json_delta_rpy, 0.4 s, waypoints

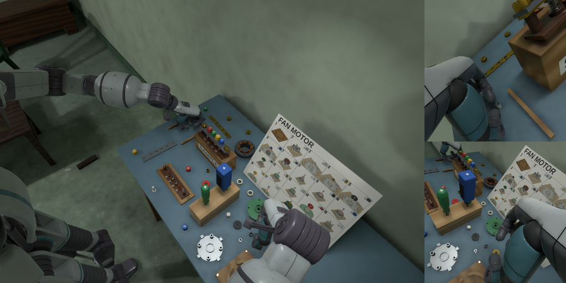R 535 -384 228, -30 7 -95, 76 62 -20, 15, tips 24 33 133, 26 83 135, 8 54 93. L 658 227 22, 0 0 -100, -98 19 0, 8, tips 24 -38 133, 26 -78 136, 9 -54 93. Base. Camera 286 -554 999, 32 53 -79, 84 -55 -2

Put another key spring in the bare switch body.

{"right": {"position": {"x": -0.1, "y": -0.2, "z": 0.2}, "thumb": {"thumb_x": -0.3, "thumb_y": -0.8, "thumb_z": -0.4}, "index": {"index_x": -0.1, "index_y": 0.1, "index_z": 0.1}, "middle": {"middle_x": 0.8, "middle_y": 0.2, "middle_z": -0.1}}, "left": {"position": {"x": 9.7, "y": -3.2, "z": -12.0}, "grip": 0.07, "thumb": {"thumb_x": 0.3, "thumb_y": 0.1, "thumb_z": -0.1}, "index": {"index_x": -0.1, "index_y": 0.4, "index_z": -0.1}, "middle": {"middle_x": 0.0, "middle_y": -0.1, "middle_z": -0.2}}, "base": {"forward": 0.0, "left": -0.1, "turn_left": 0.0}}
